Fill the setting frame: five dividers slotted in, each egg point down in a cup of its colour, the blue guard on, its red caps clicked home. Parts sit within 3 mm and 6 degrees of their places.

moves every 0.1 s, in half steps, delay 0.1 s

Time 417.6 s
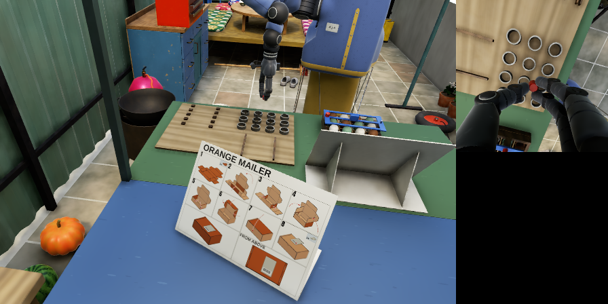C536 R552660584499600500491500600006t500484676i515516678m485509678e489539667

R611498479500468500500e542492424
R612496477498468498500t500505498i500495498m500497499e548490425
R612496477498468498500m500498499e552490426
R614496477500468498500
R613496479500468500500
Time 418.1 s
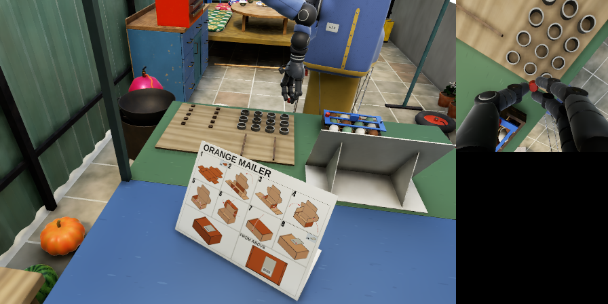C536 R581660578500600499463500593006t500484676i515515678m485510678e503535645

R613498479500468500500
R611498479500466498500e567494429
R612498477500468498500e571492431
R612496477498468500500e575494432
R614496477498468500500e577498434
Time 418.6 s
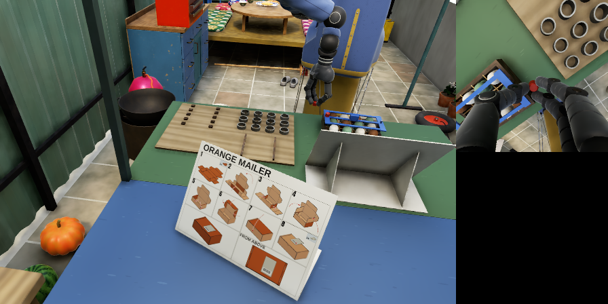C536 R613660571500600500435500576006t500484676i515516678m485510678e526532621

R612496477498468500500e580498439
R612498477500468498500e583500442
R614498477500468498500
R613498479500468500500
R611496479498468500500
